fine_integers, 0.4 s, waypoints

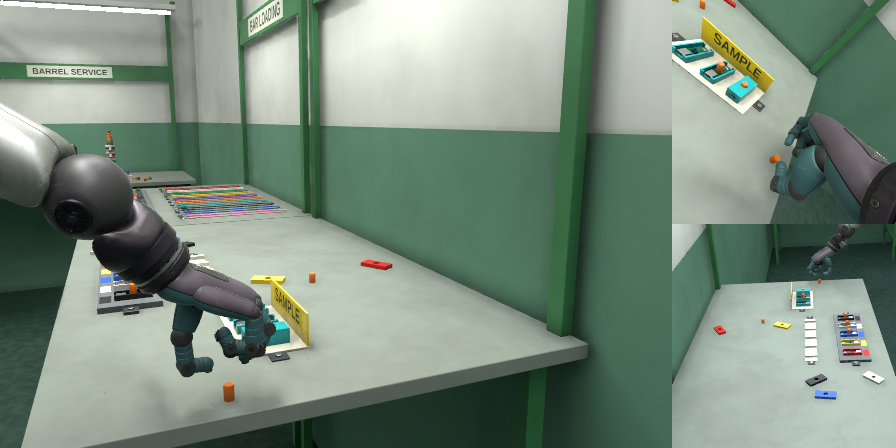R 611 -117 33, 4 3 -100, 87 50 5, 15, tips 17 26 106, 17 68 108, 7 43 74, -10 40 66, -21 39 59. Base. Camera 759 -671 302, -5 98 -19, 100 5 -1
61088,-11742,3334,15643,27026,681,1515,1710,2556,10608,1726,6819,10805,666,4323,7419,-964,4033,6604,-2124,3884,5930,0,0,0

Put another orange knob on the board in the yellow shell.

61482,-12072,2152,15621,26987,673,1532,1703,2537,10658,1728,6825,10800,665,4325,7386,-966,4035,6620,-2067,3896,5862,-4,6,0
